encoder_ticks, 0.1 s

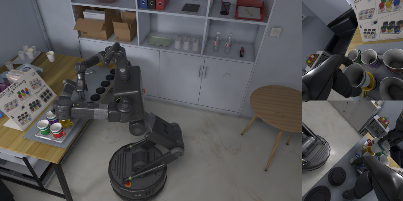R joints 77 69 -73 119 99 -70 -34, 378 -242 877, -3 -17 -98, 16 97 -18, 78, tips 15 0 124, 24 93 126, 6 93 126, -10 40 66, -22 39 59. L joints 107 6 -103 95 66 -92 114, 501 -25 919, 0 0 -100, -91 -42 0, 63, tips 15 -8 125, 24 -87 125, 6 -85 125, -10 -41 65, -21 -39 58. Torso joints 237. Base. Camera -85 1235 2094, -3 -75 -66, -100 5 -1
2920,2835,1218,3399,3174,1246,1656,78,15,0,124,24,93,126,6,93,126,-10,40,66,-22,39,59,3264,2121,877,3127,2804,999,3346,63,15,-8,125,24,-87,125,6,-85,125,-10,-41,65,-21,-39,58,237,0,0,2048

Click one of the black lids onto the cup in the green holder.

2882,2843,1231,3367,3269,1248,1455,78,15,0,124,24,94,126,6,93,126,-10,40,65,-21,39,59,3264,2121,877,3127,2804,999,3346,61,15,-9,125,24,-86,125,6,-84,125,-10,-41,64,-21,-39,58,237,0,0,2048
